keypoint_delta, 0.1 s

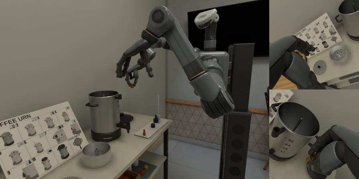R -23 198 1141, -4 100 -1, -95 -3 32, 11, tips 16 31 124, 25 59 126, 6 59 124, -14 42 57. L 3 81 699, 0 100 0, 94 0 -33, 96, tips 17 13 122, 29 -106 123, 6 -107 125, -18 -107 121. Base. Camera 539, -1 20 98, 100 3 0

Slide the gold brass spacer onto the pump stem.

R441498492488499502508499486t503510497i499493497m500497499r500500500 L500500500 B500500500
